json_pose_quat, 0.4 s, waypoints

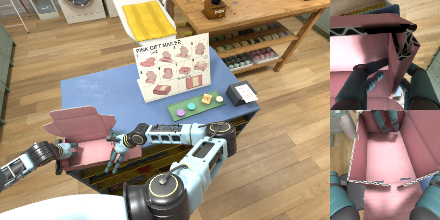R 382 -66 832, 14 69 -71, 98 -19 0, 112, tips 18 -95 112, 19 97 110, -19 93 114, -19 -94 113. L 441 114 825, 42 -5 -91, 14 99 0, 4, tips 24 22 131, 19 2 125, -19 -11 131, -19 25 135. Base. Camera 26 -212 1627, 53 -17 -83, -27 -96 2
{"right": {"position": [0.382, -0.066, 0.832], "rotation": [0.242, -0.712, -0.589, -0.296], "gripper": 0.112, "thumb": [0.018, -0.095, 0.112], "index": [0.019, 0.097, 0.110], "middle": [-0.019, 0.093, 0.114], "ring": [-0.019, -0.094, 0.113]}, "left": {"position": [0.441, 0.114, 0.825], "rotation": [0.215, 0.067, 0.974, -0.013], "gripper": 0.004, "thumb": [0.024, 0.022, 0.131], "index": [0.019, 0.002, 0.125], "middle": [-0.019, -0.011, 0.131], "ring": [-0.019, 0.025, 0.135]}, "base": [0.000, 0.000, 0.000]}

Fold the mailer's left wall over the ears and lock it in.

{"right": {"position": [0.384, -0.067, 0.831], "rotation": [0.243, -0.710, -0.592, -0.295], "thumb": [0.018, -0.095, 0.113], "index": [0.019, 0.093, 0.113], "middle": [-0.019, 0.094, 0.113], "ring": [-0.019, -0.095, 0.113]}, "left": {"position": [0.440, 0.113, 0.823], "rotation": [0.217, 0.067, 0.974, -0.015], "gripper": 0.000, "thumb": [0.024, 0.012, 0.128], "index": [0.019, 0.012, 0.119], "ring": [-0.019, 0.010, 0.133]}}
